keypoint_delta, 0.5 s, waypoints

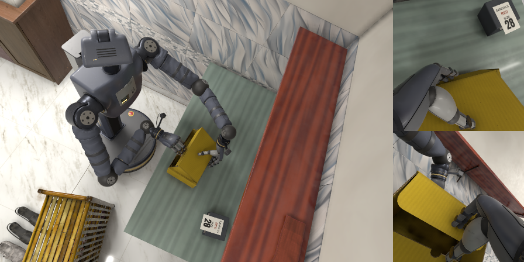R 160 1207 360, 72 56 -41, 48 -83 -28, 46, tips 7 -11 122, 20 48 125, 4 51 124, -13 50 122, -28 53 109. L 280 1231 308, -74 63 -23, -66 -65 36, 96, tips 16 10 123, 21 -105 125, 4 -106 125, -13 -106 122, -28 -104 102. Base. Camera 2190, 17 92 35, 98 -18 0

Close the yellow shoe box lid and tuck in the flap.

R479544512505497497504486498t500500501i500502502m500500500r500501500l500500500 L472498515520551489548504474t497498500i500499500m500500500r500502501l500499499 B500500500
